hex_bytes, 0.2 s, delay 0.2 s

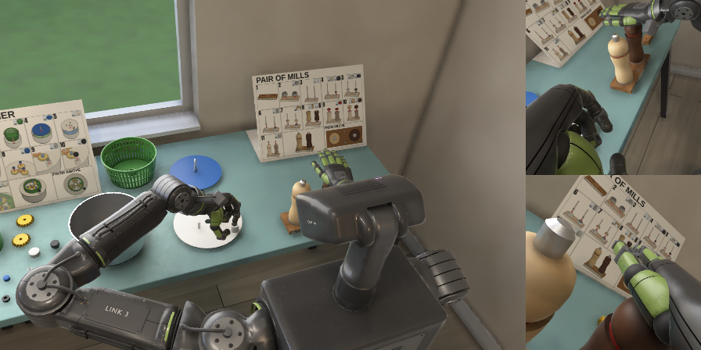R 254 971 1034, -7 88 47, -12 -47 87, 30, tips 55 104 74, 27 143 97, 5 153 102, -18 145 97, -39 121 88. L -21 860 742, 36 92 -16, -41 0 -91, 14, tips 18 -26 107, 17 -68 108, 6 -44 74, -10 -40 66, -22 -39 59. Base. Camera 1079, 4 67 74, 100 -6 0

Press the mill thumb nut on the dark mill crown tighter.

7F28047F67F97D5866B0F800800800800800800800800800800800800800800800800800800800800800D9D800800800800800800800800800800800800800800800800800800
